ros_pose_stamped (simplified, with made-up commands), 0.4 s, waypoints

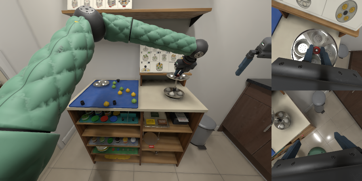R 571 -361 281, 33 -9 -94, -26 -97 0, 110. L 818 -130 182, 55 18 -82, 31 -95 0, 24. Base. Camera 149 16 397, 85 21 -49, 23 -97 -1
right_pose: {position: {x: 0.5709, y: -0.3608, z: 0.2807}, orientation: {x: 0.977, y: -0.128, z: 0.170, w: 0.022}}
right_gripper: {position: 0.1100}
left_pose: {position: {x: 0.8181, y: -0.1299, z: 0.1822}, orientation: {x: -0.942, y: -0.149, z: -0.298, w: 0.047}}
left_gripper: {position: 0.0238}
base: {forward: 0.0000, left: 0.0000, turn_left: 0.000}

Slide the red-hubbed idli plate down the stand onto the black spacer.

right_pose: {position: {x: 0.5709, y: -0.3607, z: 0.2808}, orientation: {x: 0.977, y: -0.127, z: 0.170, w: 0.022}}
left_pose: {position: {x: 0.8185, y: -0.1290, z: 0.1429}, orientation: {x: -0.942, y: -0.149, z: -0.298, w: 0.048}}
left_gripper: {position: 0.0000}
